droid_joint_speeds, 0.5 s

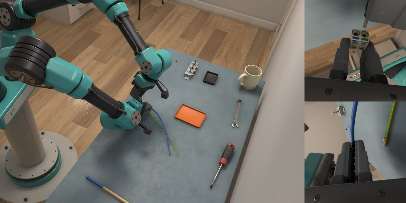R joints 1 54 89 90 40 -54, 710 -48 70, 48 80 -36, -17 -32 -93, 5. L joints -19 60 72 2 73 -11, 651 2 79, -42 -22 -88, -45 -80 41, 19. Camera 859 -869 983, -11 68 -72, 97 23 7

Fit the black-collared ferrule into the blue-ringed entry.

[0.02, 0.02, 0.01, 0.08, 0.08, -0.09, 1.00, -0.01, 0.00, 0.02, 0.01, -0.02, 0.05, 1.00]
